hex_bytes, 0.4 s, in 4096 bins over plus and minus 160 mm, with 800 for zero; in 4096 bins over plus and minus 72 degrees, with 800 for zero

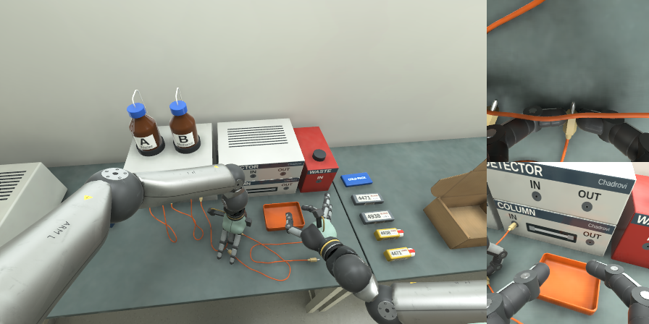R 167 635 353, -30 41 86, 91 -14 39, 36, tips 0 -28 145, 23 102 129, 0 26 146, -23 103 129. L -27 798 361, -1 100 -1, 34 1 94, 7, tips 0 17 129, 23 -98 133, 0 -8 130, -23 -99 133. Base. Camera 799, 0 75 66, 100 0 0

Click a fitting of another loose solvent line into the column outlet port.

800800800800800800B658008008008008008008008008008008008008017FC6FE800800800FFF8007F17FB8008568408008247ED80085883F800800800
